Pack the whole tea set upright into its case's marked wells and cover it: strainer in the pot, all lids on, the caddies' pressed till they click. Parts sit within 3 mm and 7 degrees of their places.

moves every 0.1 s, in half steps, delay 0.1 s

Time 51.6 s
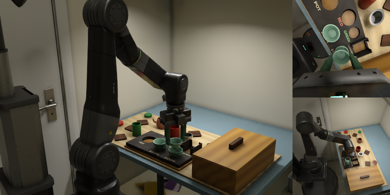C519 R523642525500600500590500544055e470517487

R500530500
R500524500
R498514499500500500510
R498506499500500500508
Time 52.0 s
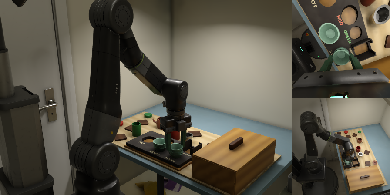C519 R523647525500600500590500544055e472518490

hold
hold
hold
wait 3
R500484500
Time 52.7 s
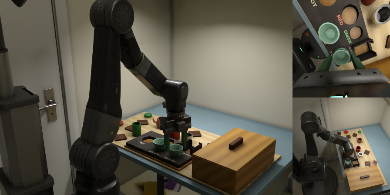C519 R523647525500600500590500544063e473519491

R504470501500500500506
R518468509
R536472522
R559484537
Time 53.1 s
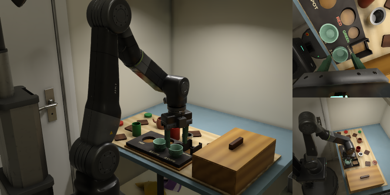C519 R525642526500600500590500544069e471518489

R577496548
R584504551
R583506550
R583508550
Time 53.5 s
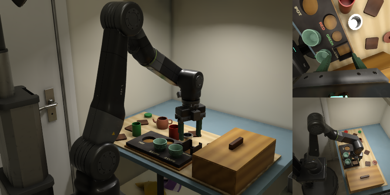C519 R541640536499600500590501544069e481522498

R583512550
R581518549
R575526547
R558540536
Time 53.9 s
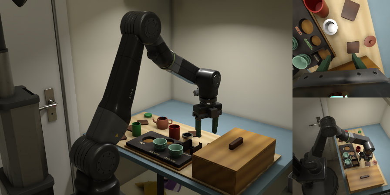C519 R561644549499600500590501544069e499533511

R537548523
R517540510
R504528501
R497514498
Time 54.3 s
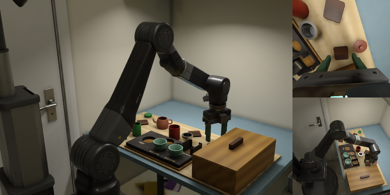C519 R568653554499600500590501544069e504539516

hold
hold
hold
R498510499
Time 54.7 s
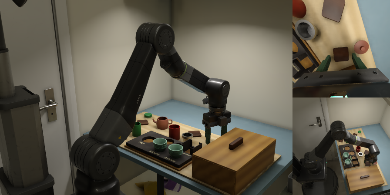C519 R568655553500600500590500544069e505539517

R498520499
R498520499500498500500
R498510499500498500480
R498504499
